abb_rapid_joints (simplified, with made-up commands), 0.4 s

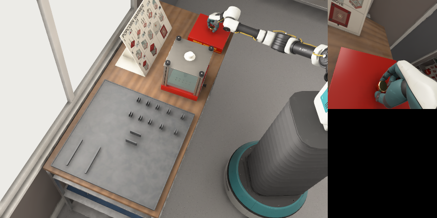R joints 26 51 57 24 -60 37, 443 -722 65, 0 0 -100, 56 -83 0, 12, tips 15 28 124, 15 66 125, 6 44 74, -10 40 66, -21 40 59. Torso joints 342. Base. Camera 940 754 1583, -10 -51 -86, -100 5 8
MoveAbsJ [26.0,51.2,57.1,24.2,-60.3,36.6], v10, fine, tool0;
g_MoveTo 12.5;
Set_thumb [15.0,27.7,124.2];
Set_index [15.4,66.4,125.3];
Set_middle [6.5,43.8,74.1];
Set_ring [-9.9,40.3,65.9];
Set_little [-21.2,39.6,59.3];
Set_torso [342.3];
Set_base [0.0,0.0,0.0];

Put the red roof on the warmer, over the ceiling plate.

MoveAbsJ [26.0,51.2,57.1,24.2,-60.4,36.6], v10, fine, tool0;
g_MoveTo 0.0;
Set_thumb [16.5,42.3,120.0];
Set_index [17.3,51.5,121.1];
Set_middle [6.4,44.1,73.3];
Set_ring [-9.9,40.3,64.4];
Set_little [-21.4,39.6,59.1];
Set_base [0.0,0.1,0.0];
